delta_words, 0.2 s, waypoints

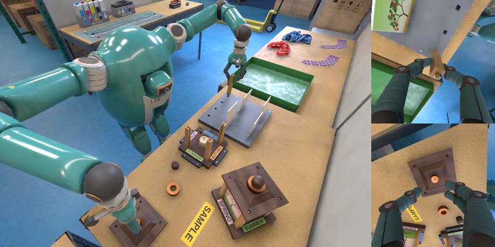R -151 560 149, 1 100 0, -59 1 81, 45, tips 0 -32 145, 12 31 147, -12 30 146. L 263 528 834, 1 100 -1, -97 1 24, 21, tips 0 19 146, 12 -8 146, -12 -29 146. Base. Camera 647, 1 73 68, 100 -1 0

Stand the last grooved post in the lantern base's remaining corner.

R right 0 tipaway 0 open 1t500501500i500500500m500500500 L left 13 up 22 near 19 ccw 12 close 15t500489496i500514493m500500500
